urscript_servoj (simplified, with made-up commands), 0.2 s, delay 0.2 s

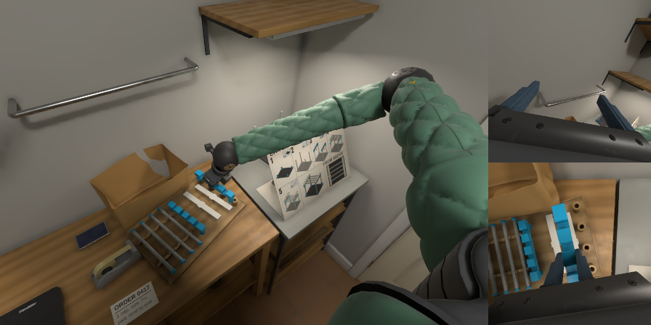R joints 83 46 -112 117 51 -54 57, 693 -129 146, 34 19 -92, 48 -88 0, 22. L joints 58 91 -43 143 34 -32 -110, 619 332 680, 91 -40 -7, -40 -92 6, 110. Torso joints 849. Base. Head -22 45. Camera 136 -28 811, 65 -26 -71, -37 -93 0
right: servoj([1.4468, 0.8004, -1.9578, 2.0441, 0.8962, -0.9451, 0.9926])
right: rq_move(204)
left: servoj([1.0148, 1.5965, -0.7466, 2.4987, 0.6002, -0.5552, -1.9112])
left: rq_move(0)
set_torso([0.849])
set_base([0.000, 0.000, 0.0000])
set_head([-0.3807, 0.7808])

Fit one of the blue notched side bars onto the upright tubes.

right: servoj([1.5423, 0.9315, -1.9622, 2.0168, 1.0542, -0.9099, 0.8203])
right: rq_move(255)
left: servoj([1.0150, 1.5988, -0.7462, 2.4979, 0.6025, -0.5533, -1.9116])
set_head([-0.3788, 0.7801])
